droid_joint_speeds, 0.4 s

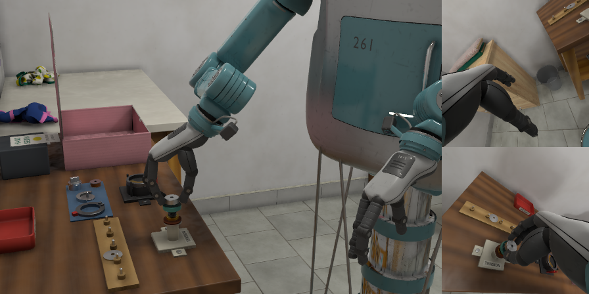R joints 27 34 -50 118 2 -107 92, 414 -227 894, 1 1 -100, 72 -70 0, 23, tips 15 27 124, 24 64 126, 6 65 125. L joints -4 25 -47 141 -19 -93 49, 280 120 900, 0 0 -100, -100 0 0, 96, tips 15 12 123, 21 -106 124, 4 -106 125. Torso joints 381. Camera 952 517 1306, -62 -71 -33, -75 66 0

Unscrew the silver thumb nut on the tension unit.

[-0.03, 0.54, -0.08, 0.21, 0.34, 0.98, -0.77, 0.96, 0.005, 0.052, -0.013, -0.003, -0.013, -0.007, 0.000, -0.014, -0.007, 0.00, 0.00, 0.00, 0.00, 0.00, 0.00, 0.00, 0.00, 0.000, 0.000, 0.000, 0.000, 0.000, 0.000, 0.000, 0.000, 0.000, 0.000]
